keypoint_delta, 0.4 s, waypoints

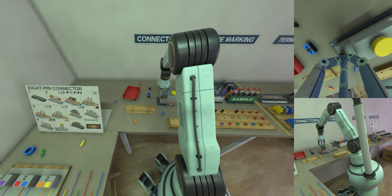R 121 526 565, 0 100 0, 50 0 -87, 0, tips 0 -5 146, 8 2 146, -2 5 146. Base. Head -45 45. Camera 609, 0 71 71, 100 0 0

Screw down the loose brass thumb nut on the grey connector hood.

R499500500466500491537499511t500520487i474487480m525483479 B500500500
